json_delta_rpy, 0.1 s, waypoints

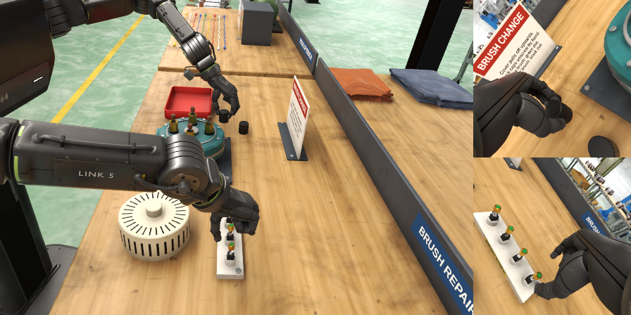R 675 -216 974, 0 0 -100, 81 58 0, 30, tips 13 10 105, 12 69 105, 5 37 62, -9 33 56, -18 33 50. L 547 288 944, 0 1 -100, -100 8 1, 22, tips 12 -22 104, 20 -57 105, 5 -56 105, -9 -36 47, -18 -35 42. Base. Camera 732 -655 1435, -12 82 -56, 98 19 7

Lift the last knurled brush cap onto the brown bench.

{"right": {"position": {"x": -0.1, "y": -0.6, "z": -0.3}, "rotation": {"roll": 0.2, "pitch": -0.1, "yaw": -0.6}, "thumb": {"thumb_x": -0.7, "thumb_y": -1.0, "thumb_z": 0.0}, "index": {"index_x": 0.0, "index_y": 0.9, "index_z": 0.0}, "middle": {"middle_x": 0.0, "middle_y": 0.0, "middle_z": 0.1}, "ring": {"ring_x": -0.1, "ring_y": -0.1, "ring_z": 0.0}, "little": {"little_x": -0.1, "little_y": 0.0, "little_z": -0.3}}, "left": {"position": {"x": -0.1, "y": 0.7, "z": -31.9}, "rotation": {"roll": -0.4, "pitch": -0.2, "yaw": -5.0}, "grip": 0.11, "thumb": {"thumb_x": 2.3, "thumb_y": -25.5, "thumb_z": -9.7}, "index": {"index_x": -1.6, "index_y": 12.9, "index_z": -3.8}, "middle": {"middle_x": 0.0, "middle_y": 12.1, "middle_z": -5.0}, "ring": {"ring_x": 0.8, "ring_y": 0.7, "ring_z": 0.6}, "little": {"little_x": 0.3, "little_y": 0.0, "little_z": -0.1}}, "base": {"forward": -0.4, "left": 0.0, "turn_left": 0.0}}
